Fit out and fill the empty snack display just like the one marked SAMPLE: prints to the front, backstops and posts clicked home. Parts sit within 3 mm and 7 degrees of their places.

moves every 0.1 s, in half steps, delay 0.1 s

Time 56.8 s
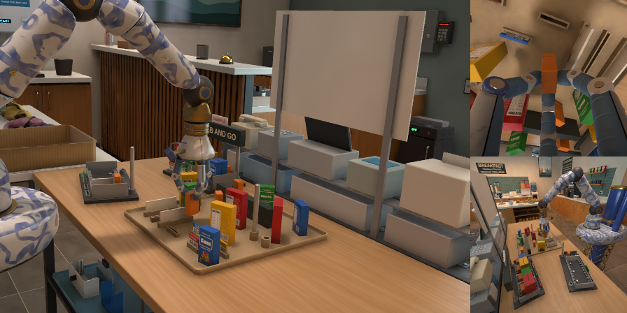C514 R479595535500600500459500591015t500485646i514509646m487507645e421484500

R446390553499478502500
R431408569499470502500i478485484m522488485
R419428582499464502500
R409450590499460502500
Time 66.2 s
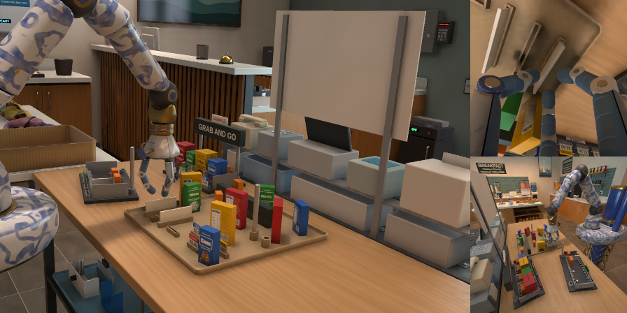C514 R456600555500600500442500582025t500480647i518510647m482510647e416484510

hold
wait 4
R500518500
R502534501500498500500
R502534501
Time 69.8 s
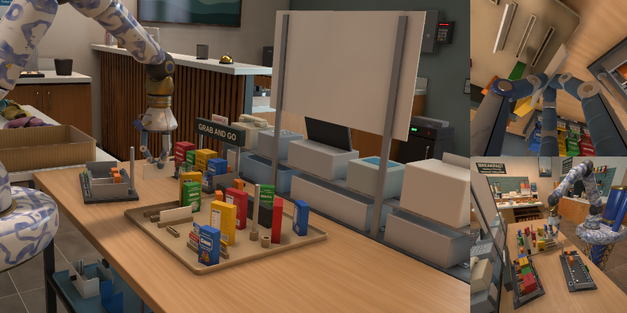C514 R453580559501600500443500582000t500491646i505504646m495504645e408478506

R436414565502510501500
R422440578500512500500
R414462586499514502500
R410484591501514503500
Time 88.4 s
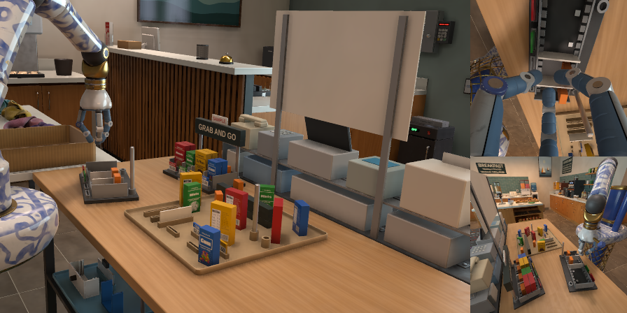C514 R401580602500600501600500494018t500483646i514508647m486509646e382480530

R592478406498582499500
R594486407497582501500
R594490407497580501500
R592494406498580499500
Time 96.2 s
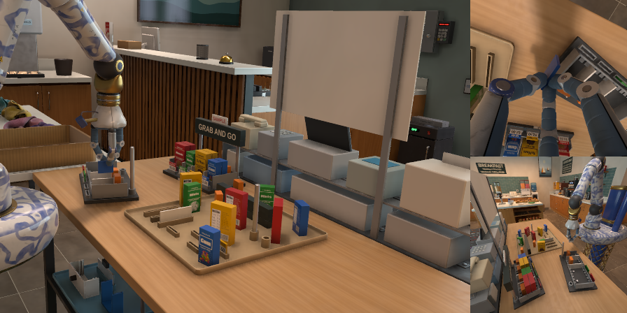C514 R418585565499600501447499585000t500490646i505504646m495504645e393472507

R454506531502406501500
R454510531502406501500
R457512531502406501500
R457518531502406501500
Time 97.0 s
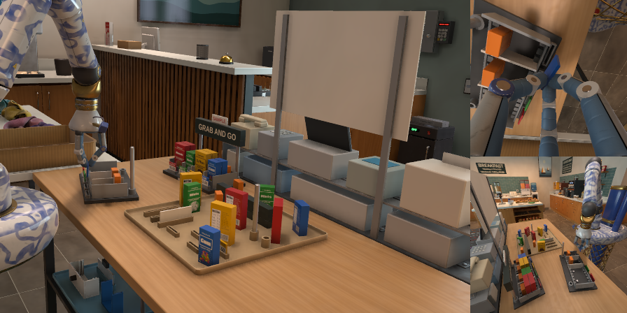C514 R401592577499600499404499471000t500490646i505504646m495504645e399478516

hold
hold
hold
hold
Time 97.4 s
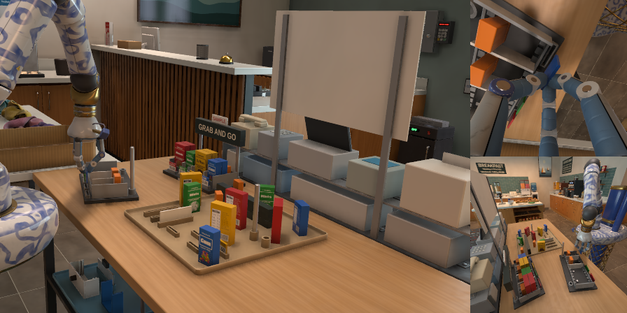C514 R400596578499600499406499465000t500490646i505504646m495504645e400479519

hold
R501502498502500497500
R499504497502498494500
R497506498502498494500
R497508498501498496500
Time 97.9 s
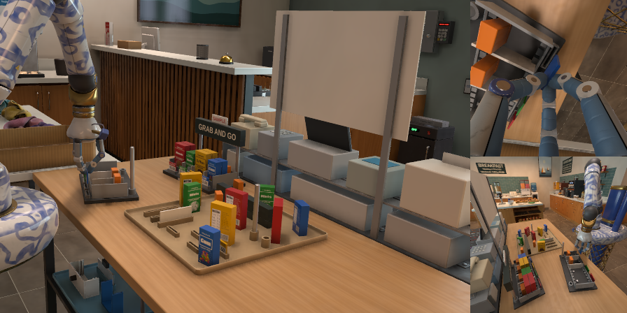C514 R400596577502600500407502465000t500490646i505504646m495504645e399479519

R499510497
R501512498501500498500
R502512501
R500510500
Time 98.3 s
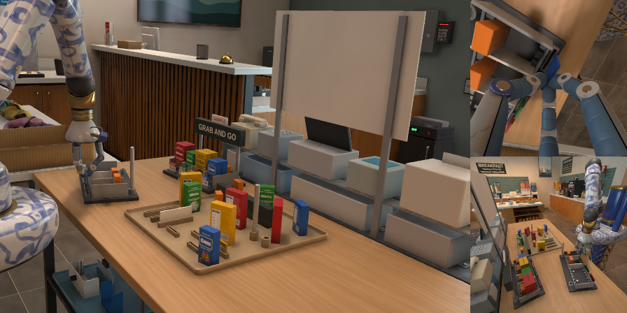C514 R400599577504600500407503464000t500490646i505504646m495504645e399479520

R500510500
R500510500
R500510500
R500510500
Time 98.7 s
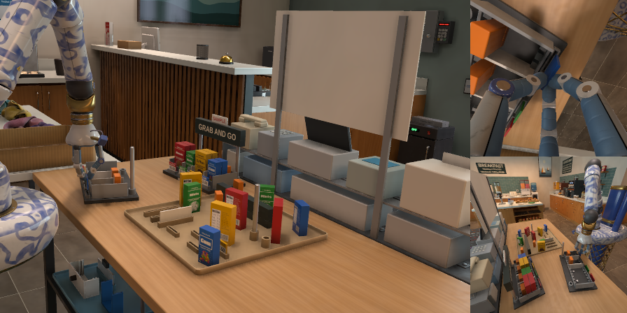C514 R400601577504600501407504464000t500490646i505504646m495504645e399480521

R501512498
R501510498
R500508500
R500508500
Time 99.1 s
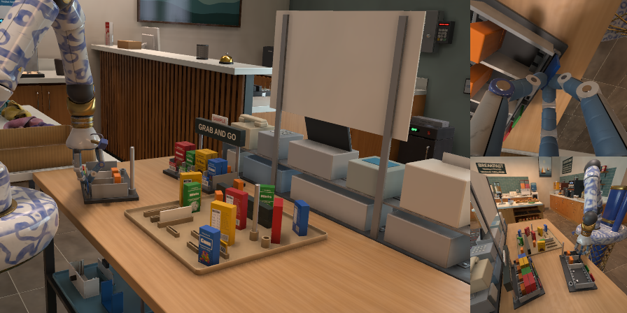C514 R400603577504600500407503464000t500490646i505504646m495504645e400481523

R500506500
R500504500
R500504500
R500506500
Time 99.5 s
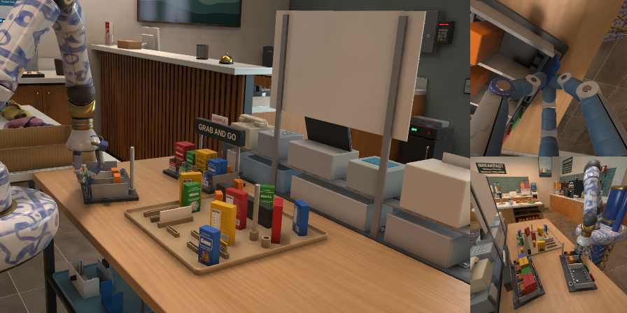C514 R400604577504600501407504464000t500490646i505504646m495504645e400482523

R500508500
R500508500
hold
R500502500
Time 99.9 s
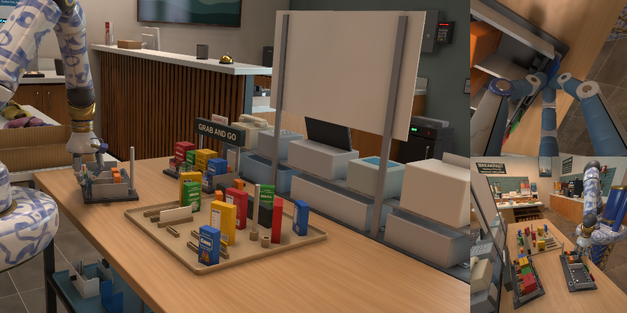C514 R400606578503600500407503464000t500490646i505504646m495504645e401482525

hold
hold
Rt500519489i478486482m522487483
Rt500507497i492495495m508495495
Rt500499500i501500500m499500500
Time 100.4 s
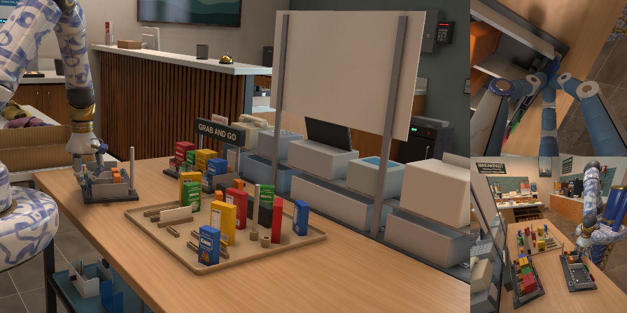C514 R400606578504600501407503464000t500490646i505504646m495504645e401483525

Rt500499500i501500500m499500500
Rt500499499i501501499m499500499
Rt500499499i501501499m498501499
Rt500495499i505503499m495502500
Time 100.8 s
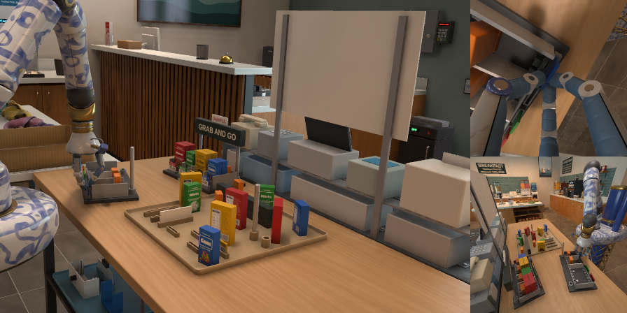C514 R400606578504600501407503464005t500487646i507505646m493505645e401483525

Rt500494500i507503500m494503501
hold
Rt500500501m496502501
hold
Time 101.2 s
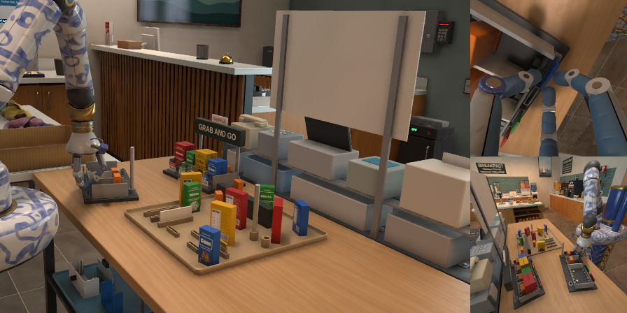C514 R400606578504600501407503464016t500482646i512508646m488508646e401483525

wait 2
Ri501500500
hold
R501494498
R502472497
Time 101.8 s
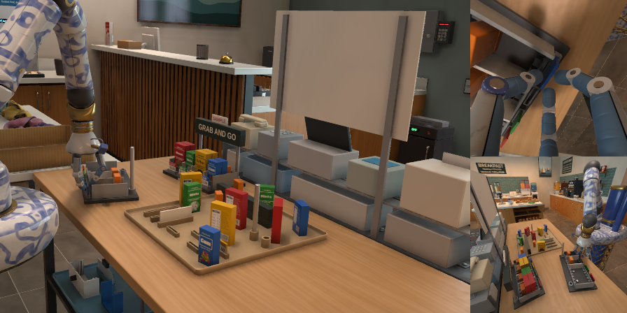C514 R400606578504600501407503464018t500483647i515508646m485509646e401483525

R508446491500504500500
R532434468499512502500
R561434443499522502500
R579448424499528502500
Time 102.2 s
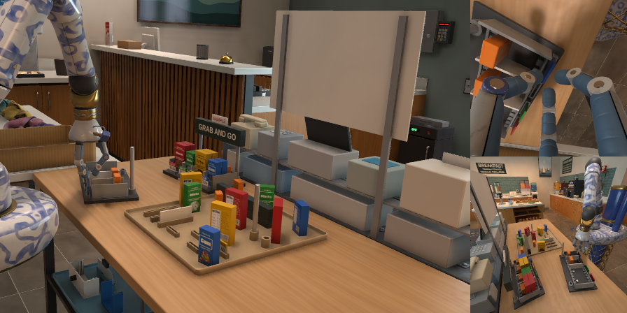C514 R403597575504600500405504468018t500483647i515509646m485509646e399478517

R587464416499530502500
R589478413499532502500
R593484411499532502500
R592490408500532500500
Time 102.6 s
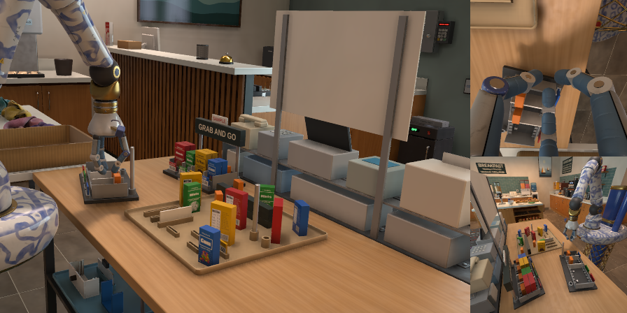C514 R420589558502600500401502489018t500483647i515509646m485509646e396472502

R592494408500532500500
R591496410498532499500
R594498409497534501500
R591500410497534501500
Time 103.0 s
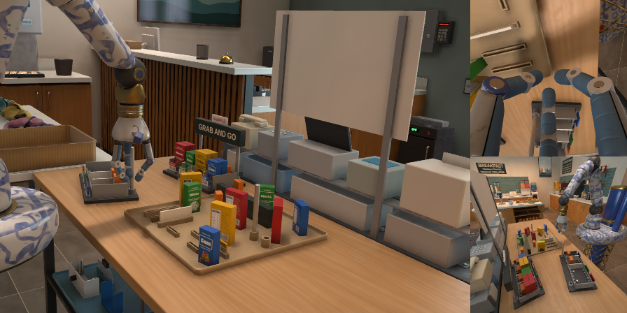C514 R442587536501600500401501515018t500483647i515509646m485509646e397471495

R591500410498532499500
R592502408500532500500
R591502410500532500500
R592504408498532499500
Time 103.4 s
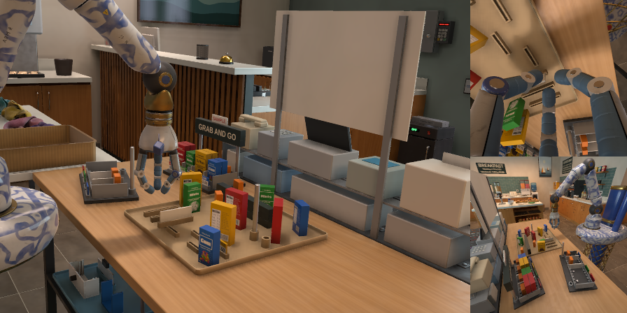C514 R461587517500600500408500538018t500483647i515509646m485509646e404473490

R591504410498532499500
R589504413498532499500
R582506420498530499500e546528483
R560514442499520497500e538524490
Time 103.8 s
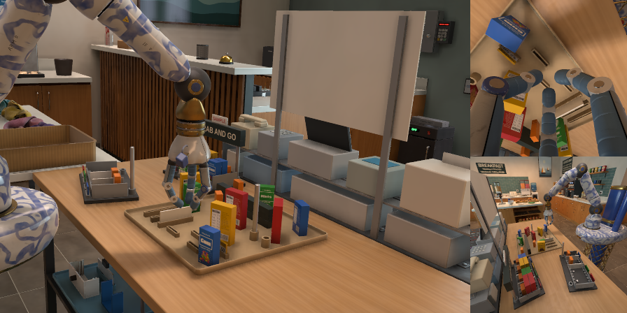C514 R478587500499600500417499556018t500483647i515509646m485509646e415478484

R535520466499512497500
R514514487
hold
R500500500
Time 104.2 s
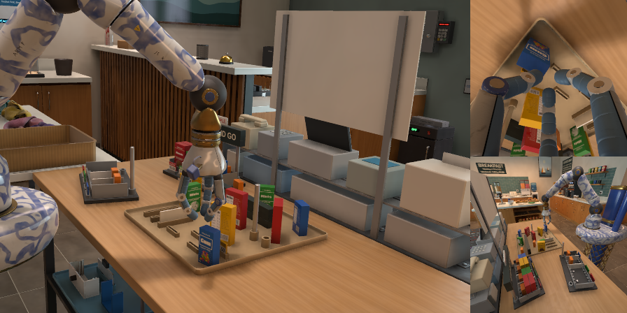C514 R486591492500600500424500565018t500483647i515509646m485509646e421482482

R500500500500500500500
hold
Rt500489500i499499500m501499500
Rt500485501
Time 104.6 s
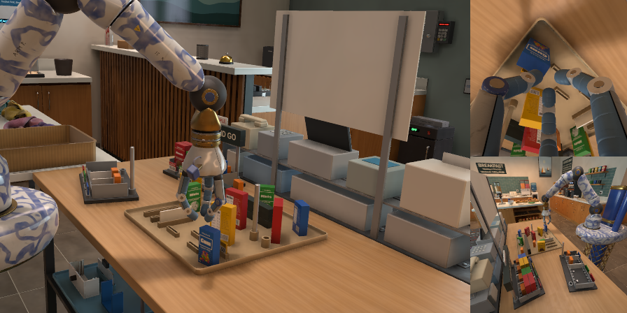C514 R486591492500600500424500565018t500483647i515509646m485509646e421482482

Rt500482502
Rt500480501
Rt500481500
Rt500482499
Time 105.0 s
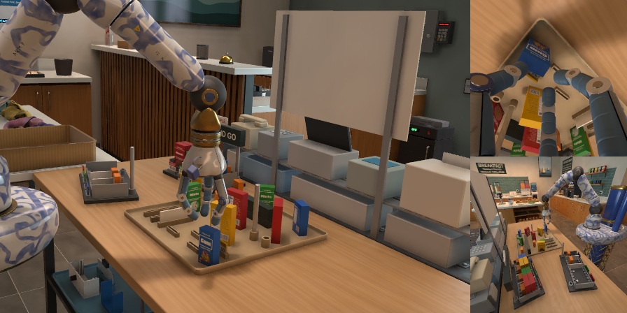C514 R486591492500600500424500565032t500460648i514508646m486508646e421482482

Rt500485498
hold
hold
hold
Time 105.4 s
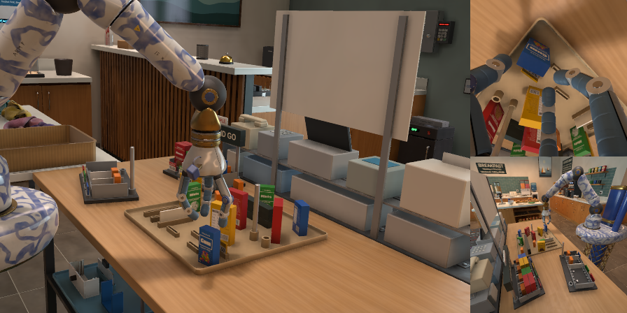C514 R486591492500600500424500565044t500443646i514508646m486508646e421482482

R501516498500502500500
R501532496
R501534496
R501526498
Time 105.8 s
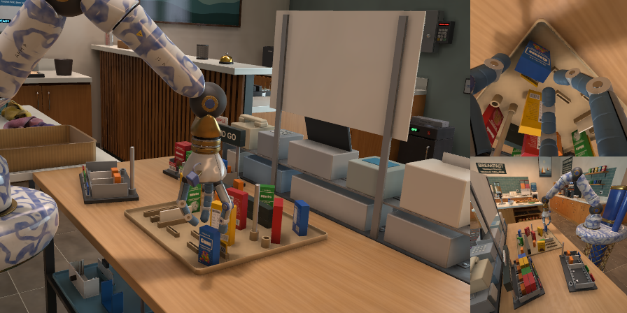C514 R487595491500600500425500566044t500442646i514508646m486508646e423484482

R499512502
R499504502
hold
hold
Rt500513500i493496500m507496500
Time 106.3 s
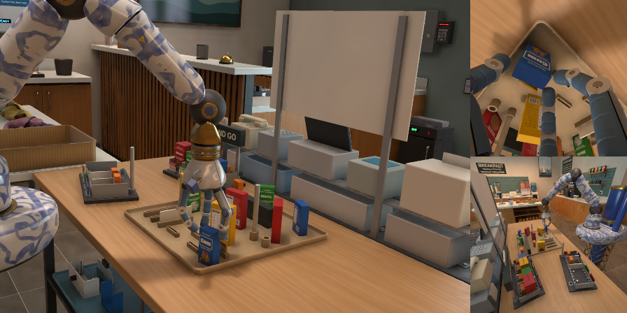C514 R487597491500600500425500566044t500442646i514508646m486508646e424485482

hold
Ri494497500
Rt500507500i496497500m504498500
Rt500510500i494496499m505496499
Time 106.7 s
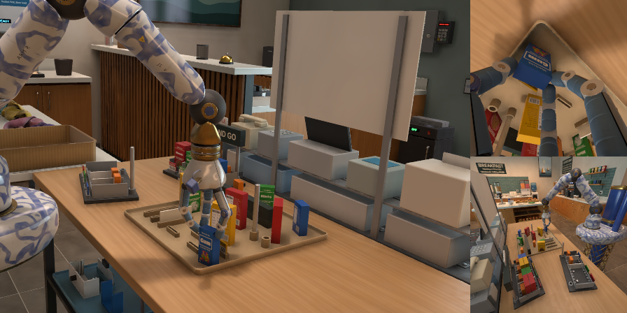C514 R487597491500600500425500566031t500451647i509506647m491506647e424485482

Rt500514499i493494498m506494498
R500500500t500516499i492492496m507492497
Rt500517498i493490494m507490495
Rt500518497i494489494m507489494
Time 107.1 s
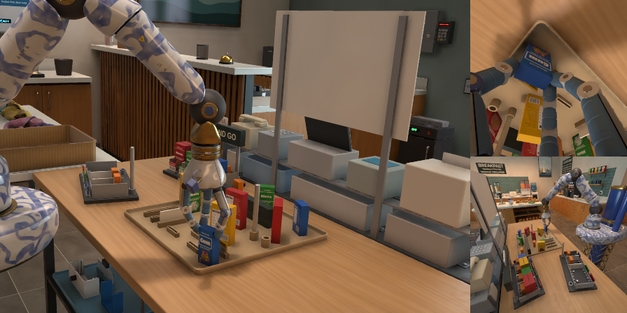C514 R487597491500600500425500566028t500453647i507506648m492506648e424485482

hold
hold
R499470502
R494440508500502500500
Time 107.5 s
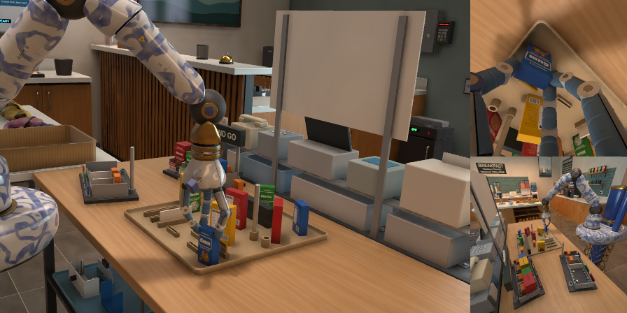C514 R487597491500600500425500566027t500453647i507506648m493506648e424485482

R478414528500506500500
R459406552500508500500
R442418574502510501500
R428436591502512501500
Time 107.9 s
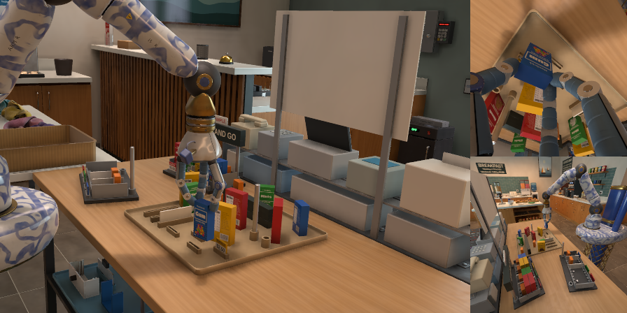C514 R482582497501600500427500568027t500453647i507506648m493506648e414478484

R422456599501514503500
R417468603501516503500
R417478603502516501500
R416484605502516501500
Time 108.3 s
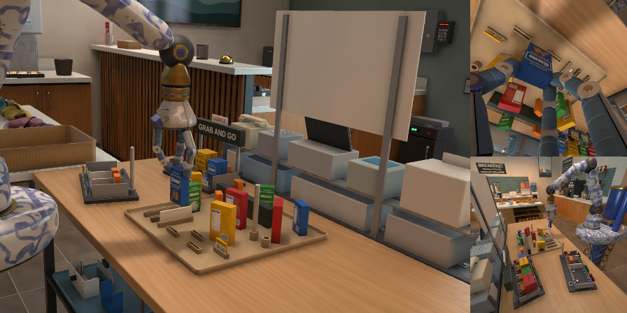C514 R466571517501600500434500575027t500453647i507506648m493506648e400471490

R415492606501516503500
R416498605501516503500
R416498605503516502500
R415498606503516502500
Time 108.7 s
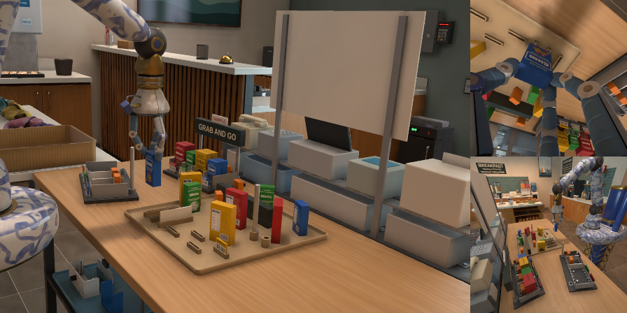C514 R449569538501600500443500582027t500453647i507506648m493506648e392469494

R415500606502516501500
R416502605502516501500
R416502605502516501500
R415504602502516501500
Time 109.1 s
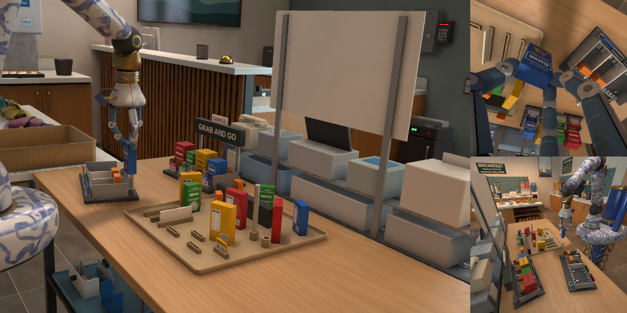C514 R431569561501600501454499589027t500453647i507506648m493506648e391470500

R418504601502514501500
R424508593502512501500
R451528561503508499500
R475548529
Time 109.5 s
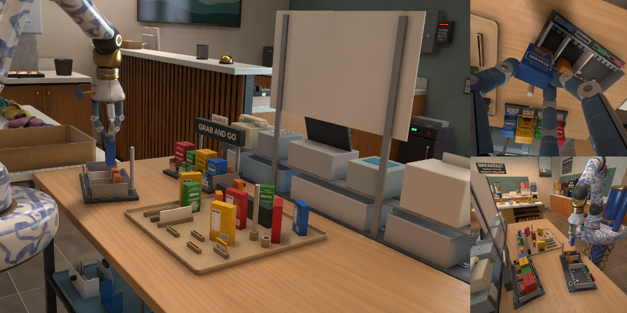C514 R414570581501600501463499593027t500453647i507506648m493506648e392473511

R494556508502502501500
R499550502
R500530500
hold
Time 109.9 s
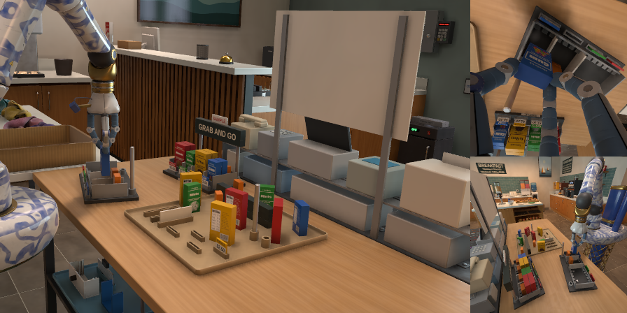C514 R411581585501600502465498594027t500453647i507506648m493506648e395476517

hold
hold
R505512496
R509524494499498497500
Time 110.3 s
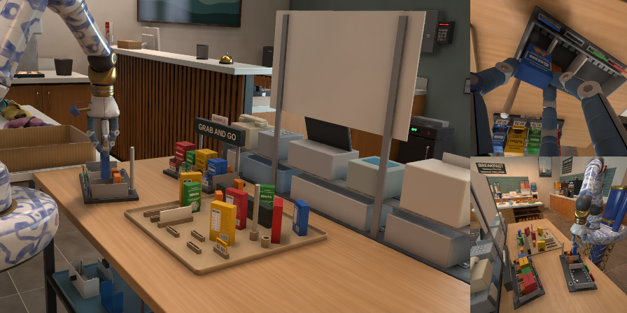C514 R411582585501600502465498594027t500453647i507506648m493506648e396477517

R509534497
R506538502
R507536505
R506530502
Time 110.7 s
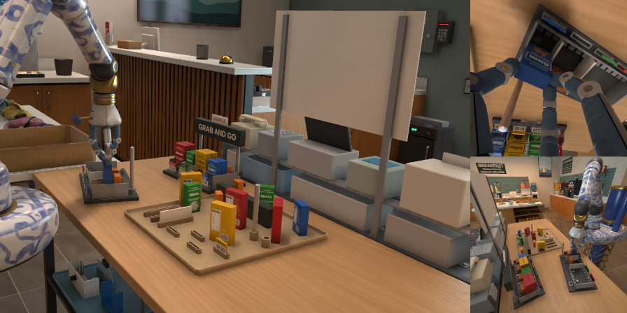C514 R413588585502600502464499593027t500453647i507506648m493506648e398479520

R504524501
R503518499
hold
R500502500
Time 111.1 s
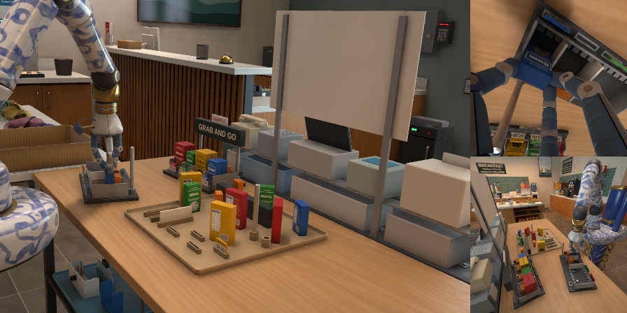C514 R414594585502600502464499593027t500453647i507506648m493506648e400481523

hold
hold
Rt500481499i506503500m494503500
Rt500474498i507504500m493504500
Rt500475497
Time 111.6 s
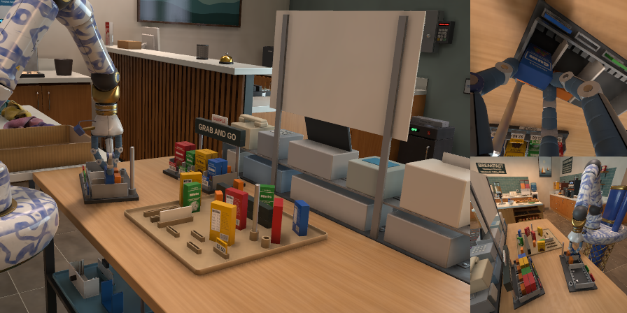C514 R414595586502600502464499593029t500451648i508505648m493505648e400481523

Rt500489498i503503501m497503501
Rt500506501i500500499m499500500
Rt500512501m500499499
Rt500511501
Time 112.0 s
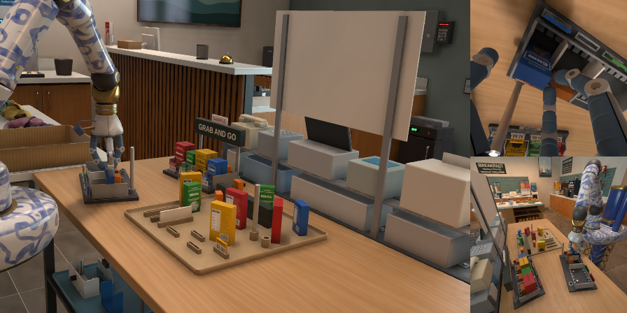C514 R414594586502600502464499593052t500430646i513509648m487509648e400481523

Rt500506500
Rt500503500i501499500
hold
hold
R500470500500502500500
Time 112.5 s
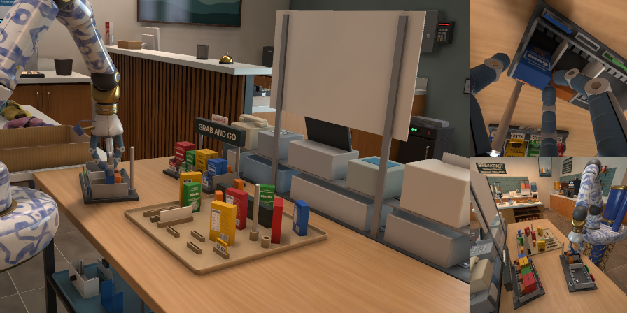C514 R414594586502600502464499593043t500441646i513508647m487508647e400481523

R507436500500504500500
R529408500502516501500
R555396501501534503500
R584408502501552506500
